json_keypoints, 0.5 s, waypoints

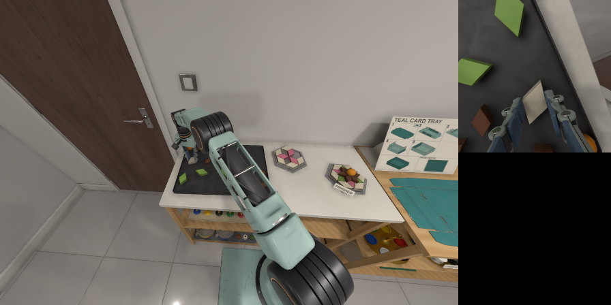R 573 393 37, 1 -1 -100, 17 99 -1, 34. Base. Camera 0 140 714, 68 4 -73, 6 -100 0
{"arm": {"points": [572.5, 393.5, 157.4, 568.8, 365.9, 37.6, 577.9, 419.5, 37.3]}, "base": [0.0, 0.0, 0.000]}

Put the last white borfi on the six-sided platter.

{"arm": {"points": [578.4, 351.5, 204.7, 578.2, 324.6, 84.9, 580.7, 376.9, 84.6]}, "base": [0.0, 0.1, 0.000]}
